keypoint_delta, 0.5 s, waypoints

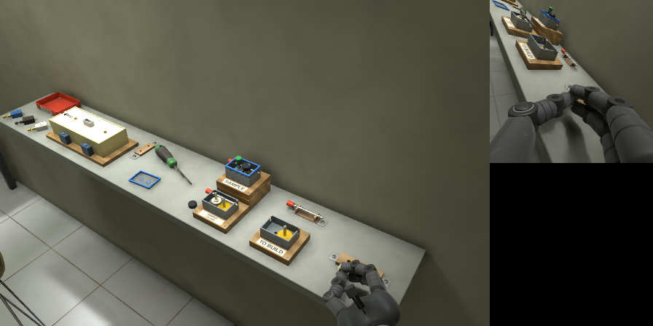R 184 711 544, -8 34 94, 89 -40 22, 0, tips 0 -9 176, 15 7 176, -15 10 178. Base. Camera 758, -2 60 80, 100 4 0

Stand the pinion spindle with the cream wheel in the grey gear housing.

R480447509503535482502535484t500504498i500499500m500493497 B500500500
